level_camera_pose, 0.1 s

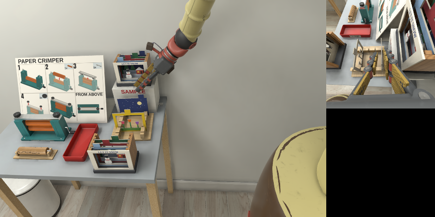R -141 548 859, -71 71 2, 3 0 100, 16. Base. Camera 719, -5 62 79, 100 8 0
R465637465429571502503500600016 B500500500

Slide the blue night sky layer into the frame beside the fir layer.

R465638465429571503504500600016
